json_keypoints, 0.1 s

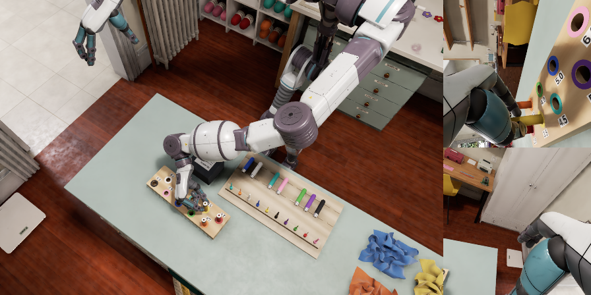R 750 -292 586, 0 0 -100, 98 -20 -1, 119, tips 21 -13 152, 30 130 154, 6 130 155. L 789 99 88, -22 76 -61, -95 -32 -6, 2, tips 22 -43 153, 24 -75 155, 9 -55 83. Base. Camera 1027 415 1242, -35 -33 -87, -70 72 1
{"right": {"points": [750.6, -291.9, 706.2, 681.9, -277.6, 586.6, 818.1, -305.6, 585.8], "thumb": [21.4, -13.5, 151.9], "index": [29.9, 129.6, 153.6], "middle": [5.8, 130.3, 154.5]}, "left": {"points": [814.9, 8.1, 161.8, 778.4, 95.9, 87.8, 799.0, 102.9, 89.1], "thumb": [22.4, -42.5, 153.3], "index": [23.7, -74.9, 154.9], "middle": [8.8, -54.7, 83.0]}, "base": [0.0, 0.0, 0.000]}

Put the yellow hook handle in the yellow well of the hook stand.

{"right": {"points": [750.5, -291.8, 706.0, 681.9, -277.5, 586.4, 818.0, -305.5, 585.7], "thumb": [21.3, -13.4, 152.0], "middle": [5.7, 130.2, 154.5]}, "left": {"points": [814.4, 8.2, 159.6, 778.6, 96.3, 85.7, 797.5, 102.7, 86.8], "thumb": [23.1, -46.9, 151.9], "index": [23.9, -71.1, 154.0], "middle": [8.8, -54.7, 82.5]}}
